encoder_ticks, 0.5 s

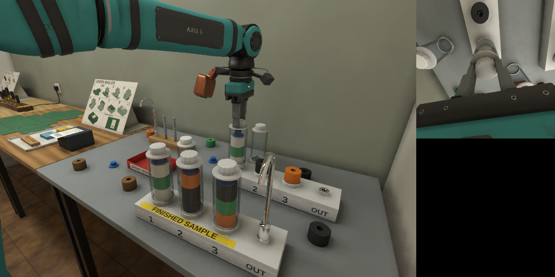R joints 21 6 88 0 86 -107, 679 -244 207, 0 0 -100, -100 8 0, 36. Camera 83 -430 396, 83 41 -37, 44 -90 -1
2292,2120,3044,2045,3025,830,36

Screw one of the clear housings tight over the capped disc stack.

2293,2120,3044,2050,3024,1582,27
